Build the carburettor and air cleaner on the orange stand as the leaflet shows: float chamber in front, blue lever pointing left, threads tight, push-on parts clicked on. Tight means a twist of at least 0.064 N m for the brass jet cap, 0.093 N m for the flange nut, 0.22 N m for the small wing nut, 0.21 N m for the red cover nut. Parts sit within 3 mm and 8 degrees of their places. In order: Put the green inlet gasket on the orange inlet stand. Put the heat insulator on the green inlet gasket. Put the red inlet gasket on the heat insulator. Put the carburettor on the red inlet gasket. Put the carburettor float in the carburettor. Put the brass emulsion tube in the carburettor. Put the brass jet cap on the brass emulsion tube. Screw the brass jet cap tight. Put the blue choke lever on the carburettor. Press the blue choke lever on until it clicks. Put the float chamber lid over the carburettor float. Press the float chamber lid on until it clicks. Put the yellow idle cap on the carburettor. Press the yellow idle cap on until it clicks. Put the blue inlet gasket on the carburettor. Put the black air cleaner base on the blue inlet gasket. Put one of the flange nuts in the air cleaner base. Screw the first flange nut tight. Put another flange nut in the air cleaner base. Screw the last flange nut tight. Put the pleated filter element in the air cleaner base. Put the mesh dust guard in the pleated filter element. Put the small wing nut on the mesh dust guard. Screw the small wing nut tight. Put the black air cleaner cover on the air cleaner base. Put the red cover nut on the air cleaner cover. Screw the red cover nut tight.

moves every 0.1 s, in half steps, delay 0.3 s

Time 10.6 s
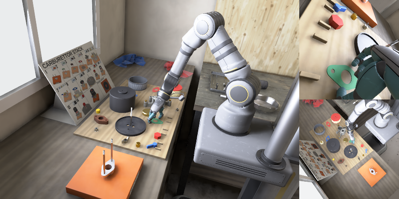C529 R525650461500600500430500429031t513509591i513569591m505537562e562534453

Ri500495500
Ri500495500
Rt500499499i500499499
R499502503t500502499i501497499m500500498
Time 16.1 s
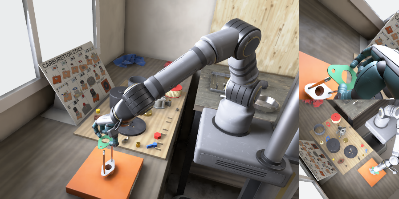C529 R480612377500600500422500563023t514514591i513563591m505537555e566531394

R513518510
R510516509
R507508506500498500500
hold
hold
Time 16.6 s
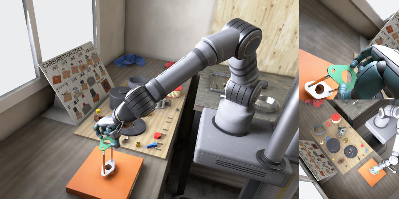C529 R481614378499600500422499562023t514514591i513563591m505537555e567531394

Rt499503499i501495499m500501499
hold
hold
hold
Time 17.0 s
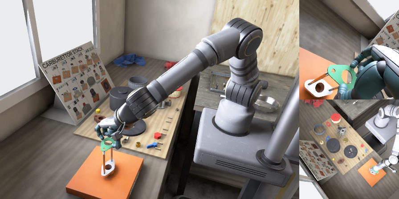C529 R482615378499600500421499562023t514514591i513563591m505537555e567531394

R499498503
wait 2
R499498503498502501500
R499498503499504503500
R499502503
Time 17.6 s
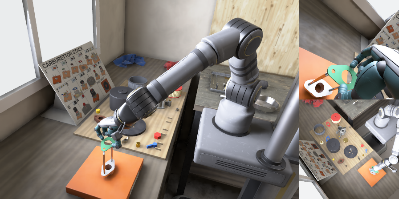C529 R482615378499600500421499561024t513514591i514563592m505538554e567531394

R501506502499504503500
R501510502
R501512502
R499512503
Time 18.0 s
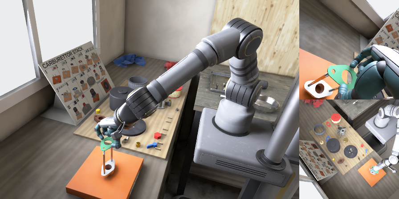C529 R482615378498600500422499563024t513514591i514563592m505538554e567531394

hold
hold
hold
hold
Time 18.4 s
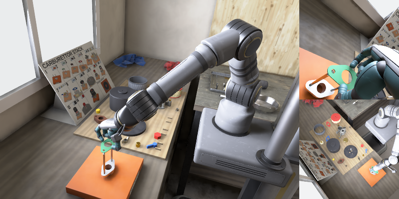C529 R482617378498600499423499563024t513514591i514563592m505538554e567531394

R501510502
R501522502
R501532502
R499534503
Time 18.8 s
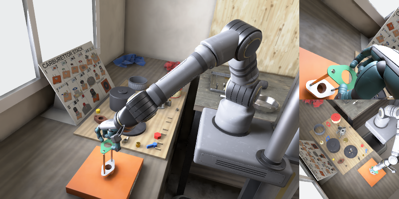C529 R482617378498600499423499563024t513514591i514563592m505538554e566532393

R500534504
R500534504
R499536503
R501536502
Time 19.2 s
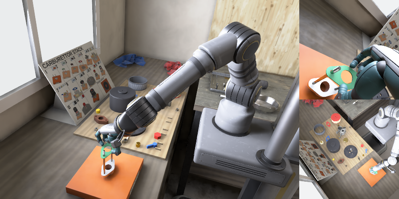C529 R482621378498600500423498563024t513514591i514563592m505538554e565533392

R501536502
R501536502
R501536502e493518481
R499534503e493520481
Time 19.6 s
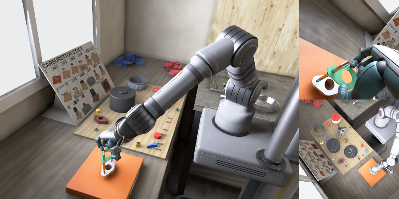C529 R482627378498600499423499564024t513514591i514563592m505538554e564535391

R499534503
R499534503
R501536502
R501534502
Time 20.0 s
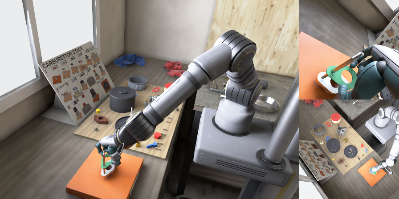C529 R482633378498600499423499564024t513514591i514563592m505538554e562538388

R501528502
R498520501
R498512501
Rt501503499i500495498
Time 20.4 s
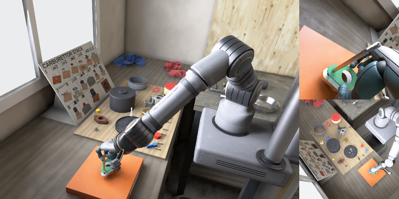C529 R482638378498600500423499564024t513514591i514563592m505538554e561541386

hold
hold
hold
Rt500502500i500497500
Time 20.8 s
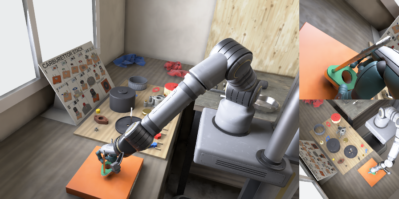C529 R482640378498600499423499563024t513514591i514563592m505538554e560542385

Rt499500500i500500501
Rt500499500i500501500
Rt500498500i500502500
Rt500497500i500503499
Rt499496500i500506499m500499504
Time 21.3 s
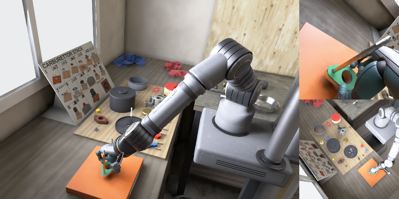C529 R482640378498600499423499563024t513514591i513563592m505538554e560542385

Ri499505500m500499506
Rt500498500m500499506
Rt501499500m500500504
Rm500500503
